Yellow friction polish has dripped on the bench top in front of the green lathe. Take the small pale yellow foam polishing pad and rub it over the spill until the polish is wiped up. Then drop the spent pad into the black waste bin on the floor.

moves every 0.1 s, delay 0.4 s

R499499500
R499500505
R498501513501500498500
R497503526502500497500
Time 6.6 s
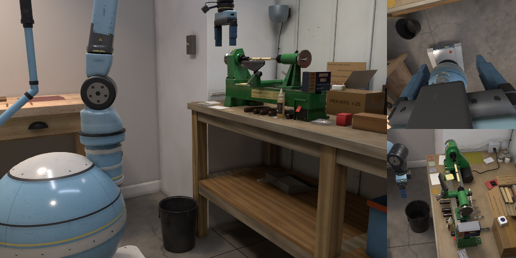C512 R530493618500600500547500412094e422413603

R495505538502500496500
R496507547503500495500
R495507549503500494500
R494507549503500494500
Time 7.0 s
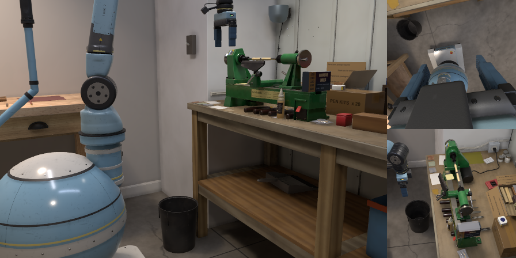C512 R530494623502600501547500412094e421413603

R494507550503500494500
R495507550504500494500
R495507550504500495500
R494507549503500495500
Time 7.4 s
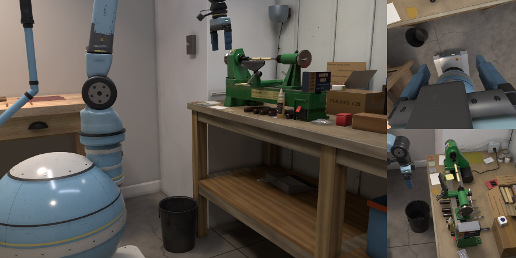C512 R528498643510599505547500412094e420413605

R495507548503500494500
R495505540503499495500
R497503528502500497500
R498501516502500498500
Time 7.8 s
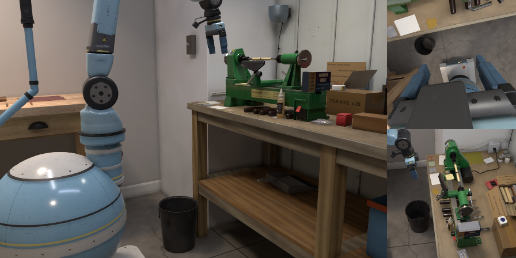C512 R526502664517598509546500411094e422413608

R499500507
hold
hold
hold
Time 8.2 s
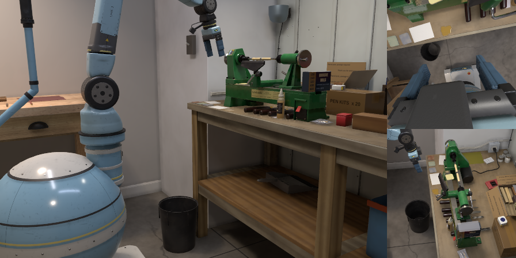C512 R525504678523597512547500412094e424414611

hold
hold
R499497499
hold
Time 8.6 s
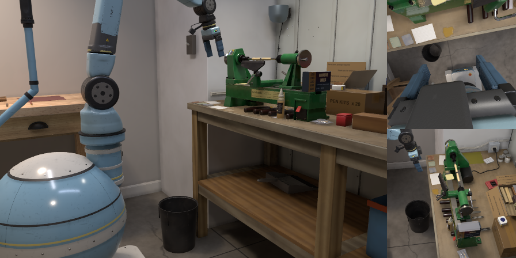C512 R525504678523597512547500412094e424414611

hold
hold
R507503505501500498497
R515508511502500496490
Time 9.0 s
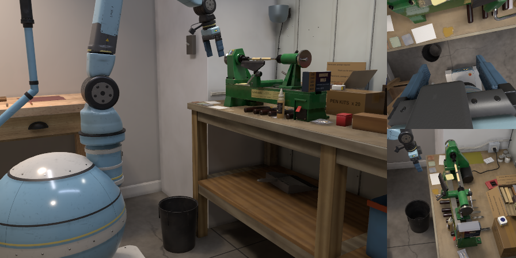C512 R525503678523597513547500412094e423413611

R525515518503500493500
R532519524505500490488
R537523528506500489500
R539523528506500488495
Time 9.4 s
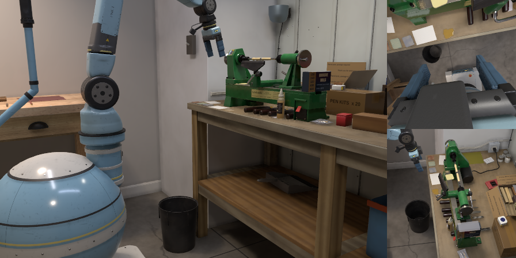C512 R528505680525596514547500412090e426414612

R538524526506500489500
R536525525505500491500
R535527522503500494500
R533528520502500497500
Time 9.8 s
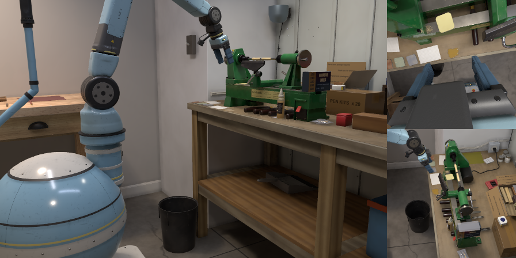C512 R543515690539590520547500412073e437418619

R528526516
R523523512
R515517508
R510513505
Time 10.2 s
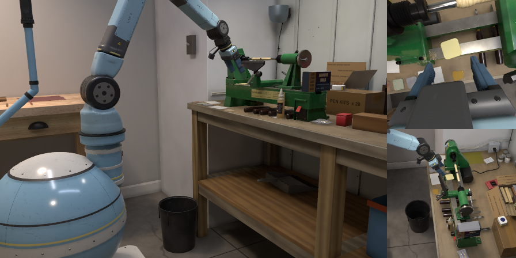C512 R558526700546585524547500412073e451424628

R504506503
hold
hold
hold
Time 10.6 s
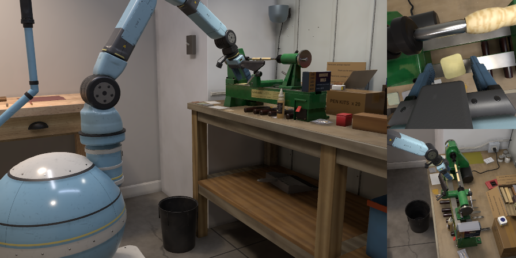C512 R565535704547585524547500411073e459430633

hold
R499501499500500500491
R500505499500500500481
R500505500
